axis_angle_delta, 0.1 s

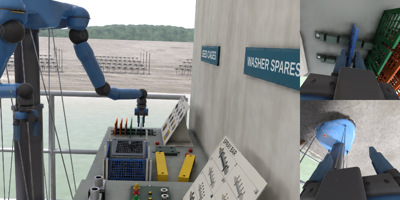R 165 -215 995, 0 0 -100, 0 -100 0, 94. L 232 669 888, 0 0 -100, -82 -57 0, 22. Base. Camera 1493 -1158 1459, -54 83 -17, 83 55 4

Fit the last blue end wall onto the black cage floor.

right position: 0.0 0.0 0.0
left position: 0.0 0.0 0.0; gripper: 0.0
base: 0.0 0.0 0.0
